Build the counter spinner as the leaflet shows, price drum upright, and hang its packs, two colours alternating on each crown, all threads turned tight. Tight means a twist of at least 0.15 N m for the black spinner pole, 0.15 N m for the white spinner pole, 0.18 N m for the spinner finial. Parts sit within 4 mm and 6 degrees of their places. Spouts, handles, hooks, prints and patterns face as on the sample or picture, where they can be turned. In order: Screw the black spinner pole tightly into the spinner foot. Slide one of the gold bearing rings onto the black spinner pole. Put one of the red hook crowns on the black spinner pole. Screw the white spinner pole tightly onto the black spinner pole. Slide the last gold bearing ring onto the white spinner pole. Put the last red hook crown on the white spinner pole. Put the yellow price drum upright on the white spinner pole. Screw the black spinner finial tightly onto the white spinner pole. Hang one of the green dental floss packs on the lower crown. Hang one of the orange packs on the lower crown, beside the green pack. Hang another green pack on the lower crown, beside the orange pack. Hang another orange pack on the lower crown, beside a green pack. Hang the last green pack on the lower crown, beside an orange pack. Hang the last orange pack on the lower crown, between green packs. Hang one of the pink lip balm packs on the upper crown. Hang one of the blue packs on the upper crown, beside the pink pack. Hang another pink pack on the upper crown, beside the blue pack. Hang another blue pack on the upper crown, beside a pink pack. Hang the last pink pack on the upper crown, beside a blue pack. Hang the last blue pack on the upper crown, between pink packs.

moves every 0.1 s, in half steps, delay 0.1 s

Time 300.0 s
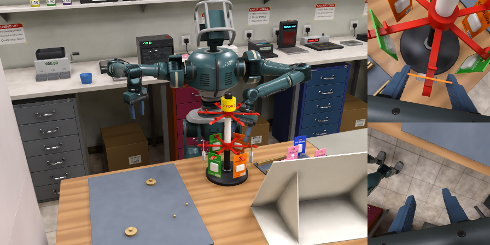C526 R436676627500600500435500424046e402636693 L552702609469585458419499559062e636640661

L500508502500500500517
L502506502
hold
L500502500
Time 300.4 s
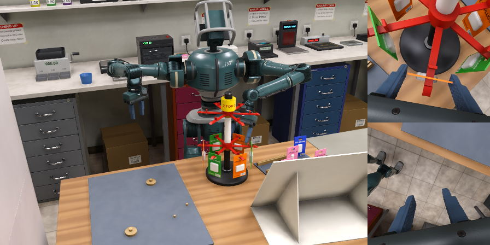C526 R436676627500600500435500424046e402636693 L552703609469585458419499559076e636641661

L502500502
L514494518
L529486536
L542484544500494500500
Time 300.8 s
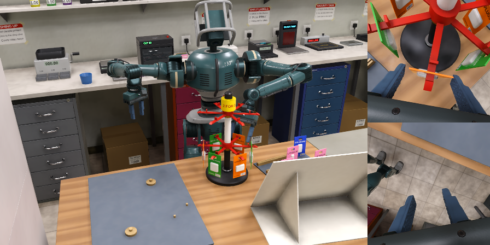C526 R436676626500600500435500424046e402636693 L554703611469585458419499559079e638640662

L553484540500488500497
L562492519500478500500
L569498499500470500500
L571500485500466500500
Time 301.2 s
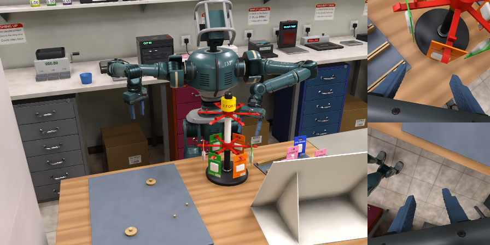C526 R436676627500600500435500424046e402636693 L566700618474585455413499549076e647640671

L569500479500464500500e519496525
L566502473500464500500
L565500468500464500500
L563502468500466500500
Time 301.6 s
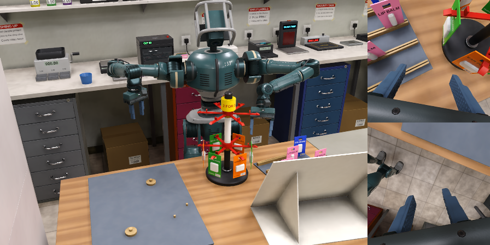C526 R436676627500600500435500424046e402636693 L581700613487585450403499524076e652640677

L563500466500466500497
L563500468500464500500
L563500468500464500500
L565502468500464498500
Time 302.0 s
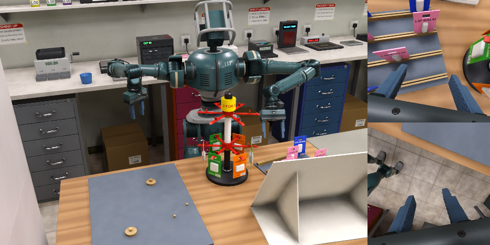C526 R436675627500600500435500424046e402636693 L594700606500585448400499498073e653640679

L565500468498466498500
L561500470498466500500
L558502474500468500500
L547510478500474500500
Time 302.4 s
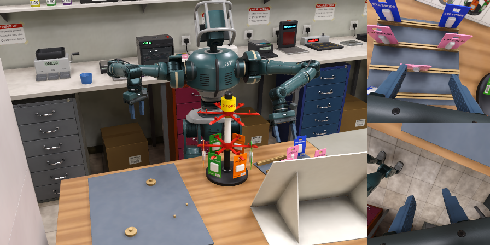C526 R436675627500600500435500424046e402636692 L608701599514585450404499473073e653641678

L534514485500480500500e495498493
L517512492
hold
hold
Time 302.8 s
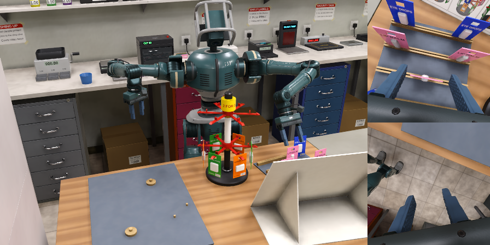C526 R436676626500600500435500424046e402636692 L614703596520586452408500462073e652641677

hold
L500516500
L500534500
L500546500
L500544500
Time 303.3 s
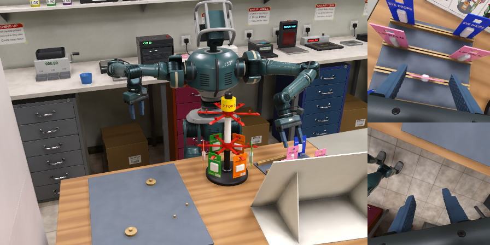C526 R436676627500600500435500424046e402636693 L614707596519586452408500462073e652643677

L500536500
L500524500
L500512500
hold
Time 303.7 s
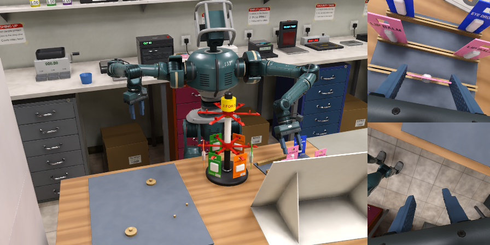C526 R436676627500600500435500424046e402636692 L614714596520586452408500462073e652646676

hold
L500500500500500500497
L500500500500500500496
hold
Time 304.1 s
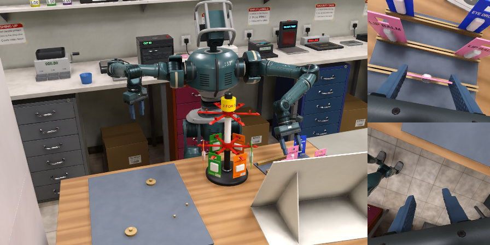C526 R436676627500600500435500424046e402636692 L614715596520585452408500462069e652646676

L500500500500500500497
hold
L500500500500500500497
hold
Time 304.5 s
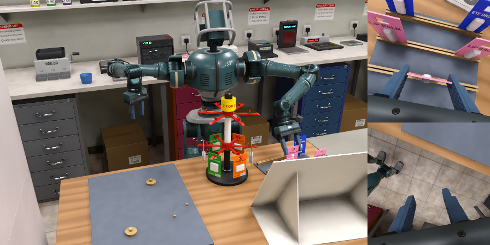C526 R436676627500600500435500424046e402636692 L614715596520585452408500462066e652646676

L500500500500500500497
hold
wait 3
L500474500
L498450500
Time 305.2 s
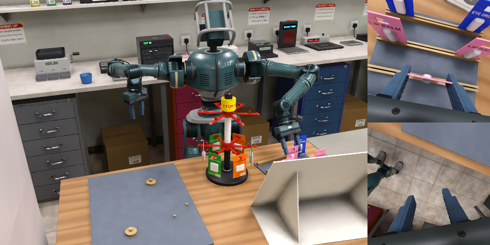C526 R436676627500600500435500424046e402636692 L614715596520585452408500462062e652646676

L492436503500504500500
L483436508500510500500
L464442515500520500500
L445450521500532500500
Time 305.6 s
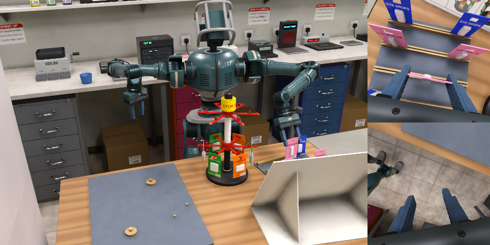C526 R436676627500600500435500424046e402636693 L612703597518585451406500465062e653642678

L438456524500536500500
L436456524500538500500
L436456526500538500500e496476501
L436456526500538500500
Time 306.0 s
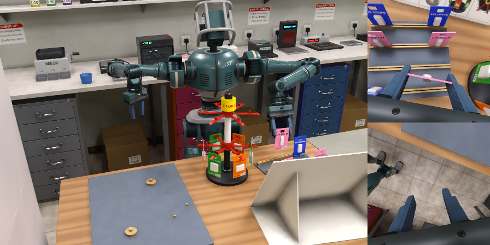C526 R436676627500600500435500424046e402636692 L600692602505585448401500490062e653638679

L438456526502536500500
L438456528502536500500
L436456528500538500500
L436454526500538500500
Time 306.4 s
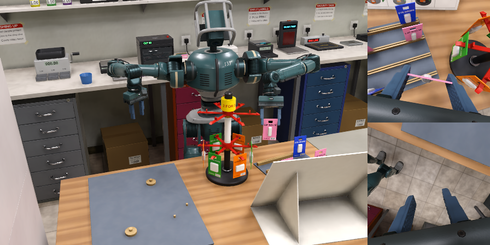C526 R436676627500600500435500424046e402636692 L586683608491585449401499517062e652633679

L436456528500538500500
L438456528500536500500
L438456528502536500500
L442458526502534500500
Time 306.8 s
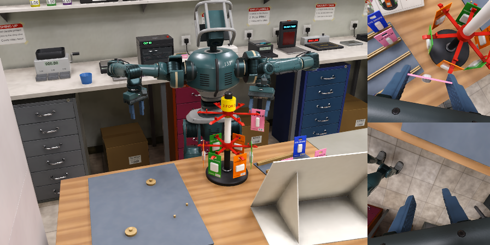C526 R436676627500600500435500424046e402636692 L573673614477585453410500544062e650630677

L453466520500528500500e485480490
L466476515500520500500
L483488510500512500500
hold
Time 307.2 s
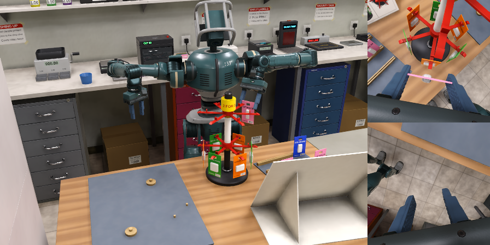C526 R436676627500600500435500424046e402636692 L562665618468585459421500562062e646626674

hold
L490490485
L477480473500502500500
L472482468
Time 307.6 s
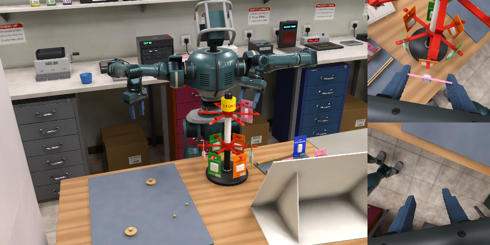C526 R436675627500600500435500424046e402636692 L561664618467585460423500563062e646626674

L476494470
L477500473
L479500475
L482502483500496500500
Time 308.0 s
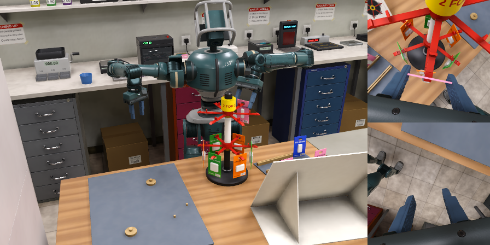C526 R436676627500600500435500424046e402636693 L556662611466585460423500564062e639624668

L485504494500492500500
L486502502498486500500
L485500506498482500500
L483500510500476502500
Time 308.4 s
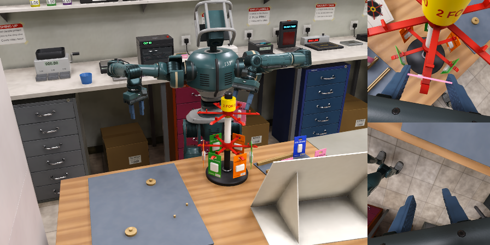C526 R436676627500600500435500424046e402636693 L552662609469585458420500560062e636623665

L478500513500470502500
L474500513500464500500e461466489
L470500512500464500500
L468498510498464500500
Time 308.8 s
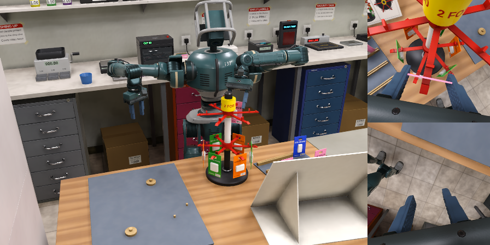C526 R436675627500600500435500424046e402636692 L548663611476585453410499544062e630618663

L470500510498462500500
L471500506500462502500
L469498504500464502500
L467498502500464500500
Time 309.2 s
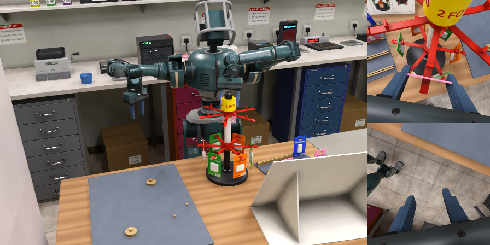C526 R436676627500600500435500424046e402636693 L541663614492585448401500515062e618612660

L467500502500464500500
L468500498500462500500
L470500496500462502500
L471500494498464502500
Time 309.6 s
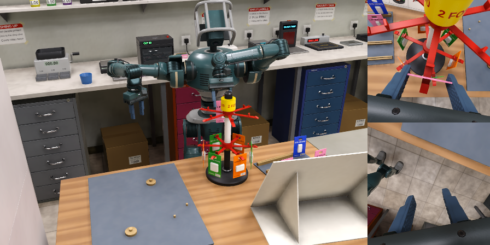C526 R436676627500600500435500424046e402636693 L534662614507585448401500487062e603609657

L473500494498466500500
L477500493500472500500
L483500494500480500500
L492500497
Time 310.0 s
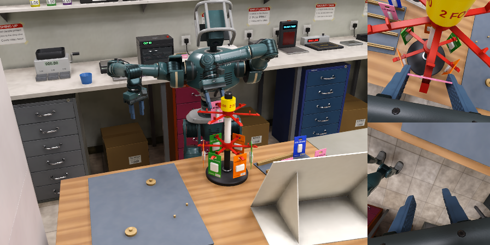C526 R436676627500600500435500424046e402636693 L528662612519585451407500463062e590608656

hold
hold
hold
L502504498
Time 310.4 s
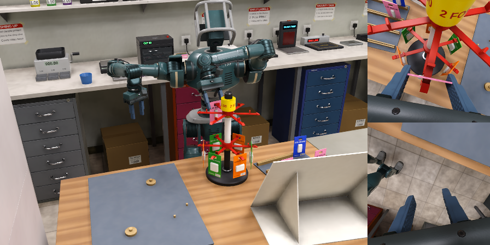C526 R436675627500600500435500424046e402636693 L527662612521585452409500459062e588609656

L505506497500502500500
L506508497500504500500
L506508497500504500517
L504506499
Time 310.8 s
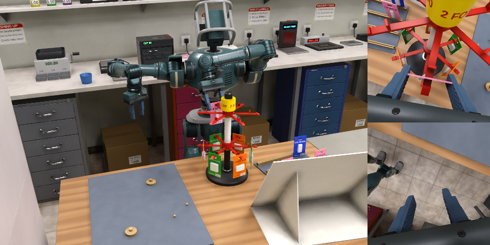C526 R436676627500600500435500424046e402636693 L528663612521585452408500460062e589609656

hold
hold
L497498504
L491492523e495486507
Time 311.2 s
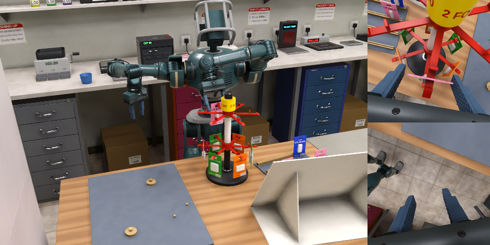C526 R436676627500600500435500424046e402636693 L529664611520585452408500461079e590609656

L484488546e494478513
L493490564500502500500
L515500567
L552516551500502500500
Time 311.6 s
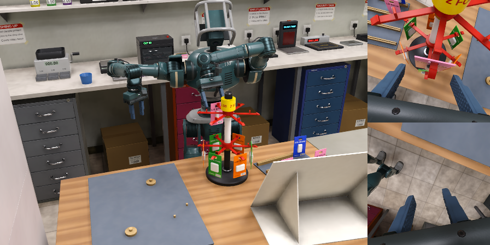C526 R436676627500600500435500424046e402636693 L527662620520585451408500462079e589606658

L582530535502504500497
L597538517502504500500
L598540503502504500500
L600540493500504500500
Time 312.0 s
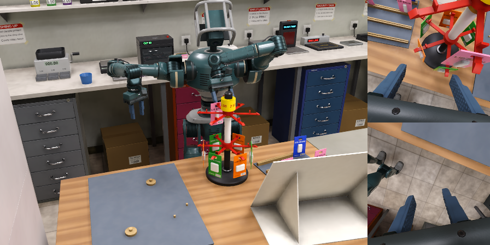C526 R436676627500600500435500424046e402636693 L542668628518585451407499464076e605606660

L602540492500506500500
L602540492e596528535
L602540492502504498500e591530541
L600540491500504498500e591536547
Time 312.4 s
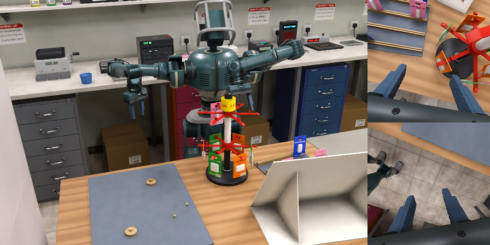C526 R436676627500600500435500424046e402636693 L564676627516585450405499468076e627612665

L600540493500504500500
L600540493500504500500
L602540492500506498497
L602542492
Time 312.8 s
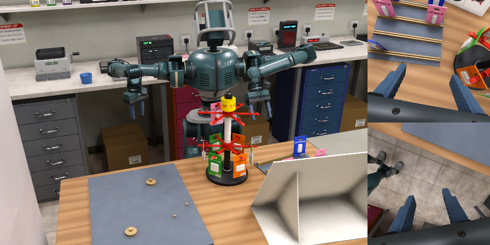C526 R436676627500600500435500424046e402636693 L585685625514585450404499471076e646621676

L600540491502504500500
L600540491502504500500
L600540493500504500500e542542578
L598538493500504500500e534538575
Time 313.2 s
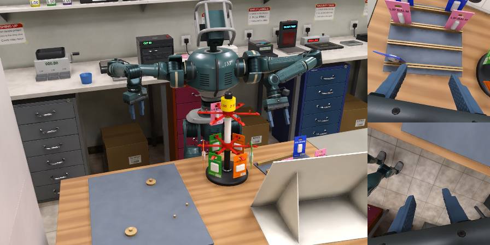C526 R436676627500600500435500424046e402636693 L607694623513586450403499475073e660633693

L592536492500504500500e525536566
L575532494500504498500e519532553
L555522495e513528538
L529510498500502500500
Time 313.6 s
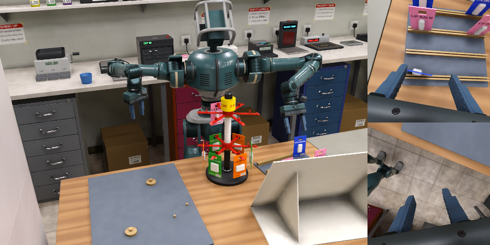C526 R436676627500600500435500424046e402636693 L626702621511585449403499478073e666640707

hold
hold
hold
hold
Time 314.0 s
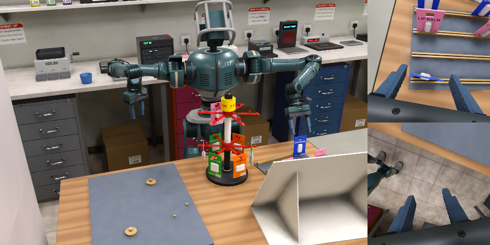C526 R436676627500600500435500424046e402636693 L630703621511585449402499479073e666643709

hold
hold
L498500500
hold
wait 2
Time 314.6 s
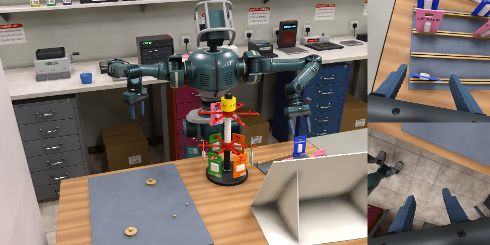C526 R436676627500600500435500424046e402636693 L629703621511585449402499479073e666642709

L502516500
L502534498
L502544498
L500544500
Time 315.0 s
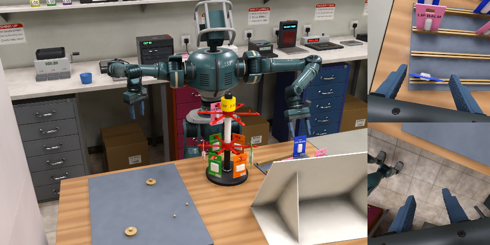C526 R436676627500600500435500424046e402636692 L630708621511585449402499479073e666643708

L500536502
L500524500
hold
L500504500
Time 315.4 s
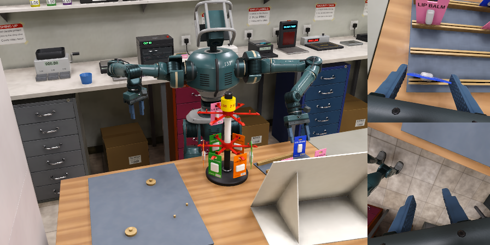C526 R436676627500600500435500424046e402636692 L630714621511585449402499478073e666644707

hold
L500500500500500500497
L500498500500500500496
hold
L500500500500500500497
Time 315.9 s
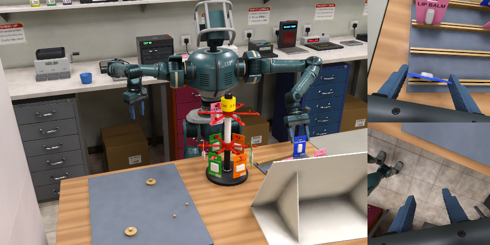C526 R436676627500600500435500424046e402636693 L630714621511585449402499478069e666644706

hold
L500500500500500500497
hold
L500500500500500500497
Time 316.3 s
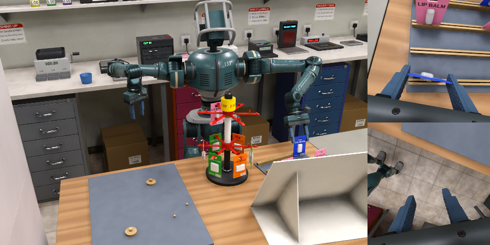C526 R436676627500600500435500424046e402636693 L630714621511585449402499478063e666644707

hold
hold
L500500500500500500496
L500500500500500500509
hold
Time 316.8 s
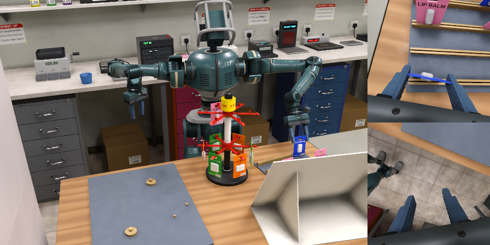C526 R436676627500600500435500424046e402636693 L630714621511585449402499478061e666644707

hold
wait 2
L500476500
L498452502
L490438501500502500500
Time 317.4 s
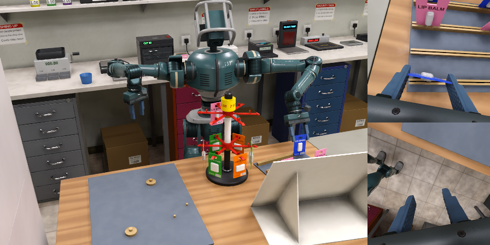C526 R436676626500600500435500424046e402636693 L630711621511585449402499479062e666644707

L478436499500508500500
L448438497500520500500
L420444495500530500500e490468470
L406448495500534498500
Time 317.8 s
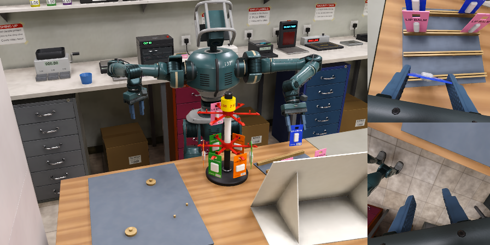C526 R436675627500600500435500424046e402636692 L622698621505585448401499489062e666642708

L404448495500536500500
L404448497500536500500
L404448497500536500500
L404448497500536500500
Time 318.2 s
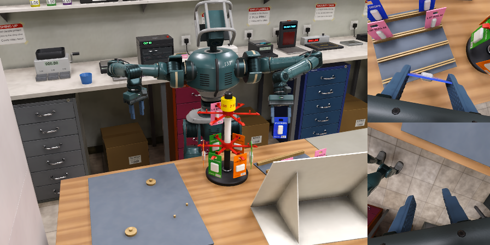C526 R436676627500600500435500424046e402636692 L601686620492585448401500515062e662634698

L404446497500536502500e468458453
L404446497500536502500
L406448497500536500500
L407450497500536500500
